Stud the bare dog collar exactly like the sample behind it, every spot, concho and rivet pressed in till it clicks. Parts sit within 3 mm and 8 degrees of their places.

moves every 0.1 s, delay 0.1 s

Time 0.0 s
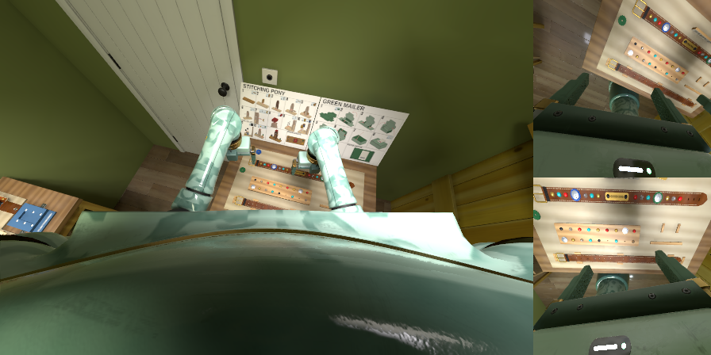C566 R542664329501600501600499500110e555611257 L472650333500600501600500501110e449608265

hold
B500498496
B499492486
B497483471
B496475457
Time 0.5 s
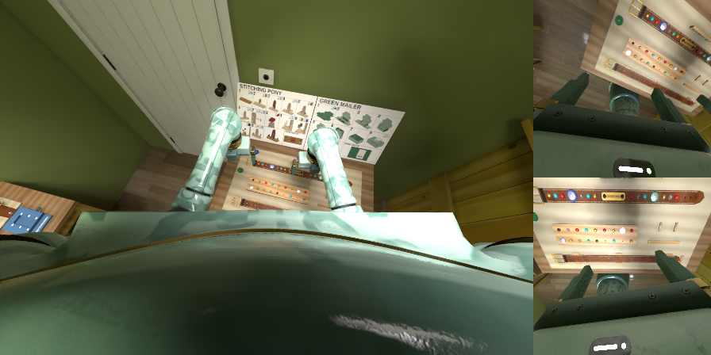C566 R543664329501600501600499500110e557611256 L473651333501600501600499501110e451608265

R505500499 B495468445
L504499499 B494463436
B493460430
B492458425
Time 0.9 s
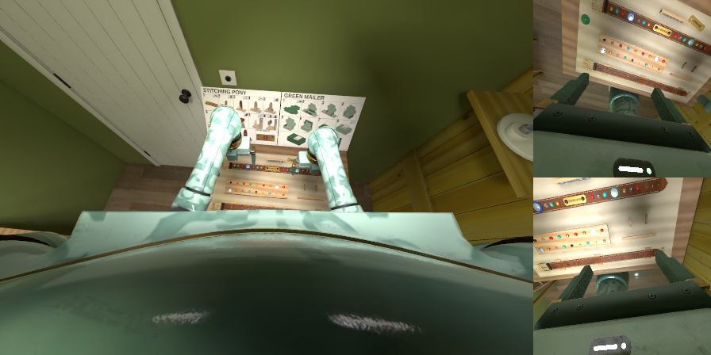C566 R542664329501600500600499500110e552611258 L472651333500600501600500501110e446608264

B492458425
B492459428
B493463435
B494468444
